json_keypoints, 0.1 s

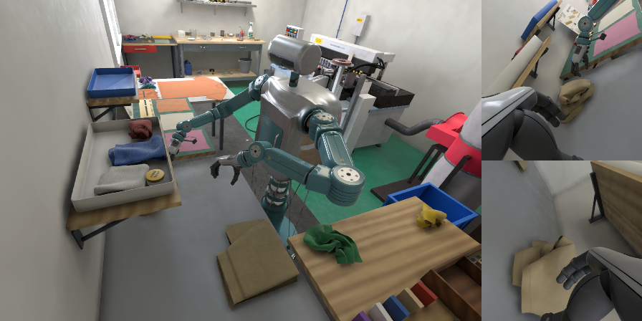R 606 -197 84, 43 6 -90, 45 85 27, 49, tips 15 15 124, 21 79 125, 4 79 125. L 420 180 250, 16 -5 -99, -68 72 -15, 60, tips 15 -9 125, 21 -85 125, 4 -84 125. Base. Camera 667 834 860, -35 -73 -59, -92 38 7
{"right": {"points": [554.5, -204.3, 192.1, 591.1, -226.4, 74.8, 621.9, -167.3, 93.7], "thumb": [14.8, 14.8, 124.1], "index": [21.3, 78.9, 125.1], "middle": [4.2, 79.3, 124.8]}, "left": {"points": [400.6, 185.6, 368.2, 393.1, 208.4, 244.0, 447.1, 150.9, 255.8], "thumb": [14.8, -9.5, 124.6], "index": [21.1, -84.6, 125.3], "middle": [4.2, -83.9, 125.5]}, "base": [0.0, 0.0, 0.000]}

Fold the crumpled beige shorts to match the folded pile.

{"right": {"points": [554.5, -204.4, 185.7, 591.2, -226.4, 68.3, 622.0, -167.5, 87.3], "thumb": [14.8, 14.5, 124.1], "index": [21.2, 79.0, 125.1], "middle": [4.2, 79.4, 124.8]}, "left": {"points": [400.1, 186.7, 361.1, 392.5, 209.2, 236.9, 446.5, 151.7, 248.7], "thumb": [15.0, -9.0, 124.6], "index": [21.1, -84.6, 125.0], "middle": [4.2, -83.4, 125.5]}, "base": [0.2, 0.0, 0.000]}
